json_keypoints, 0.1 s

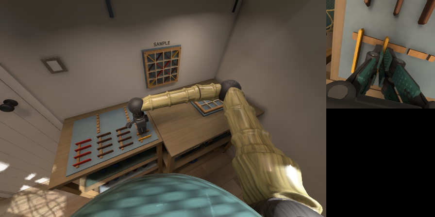R 551 84 840, 0 0 -100, 95 32 0, 5. Base. Camera 132 -9 1453, 71 -8 -70, -11 -99 0
{"arm": {"points": [551.3, 83.8, 959.8, 539.4, 80.2, 839.8, 563.3, 88.3, 839.8]}, "base": [0.0, 0.0, 0.000]}

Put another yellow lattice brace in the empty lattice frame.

{"arm": {"points": [551.4, 83.6, 973.8, 542.2, 80.8, 853.7, 561.1, 87.2, 853.8]}}
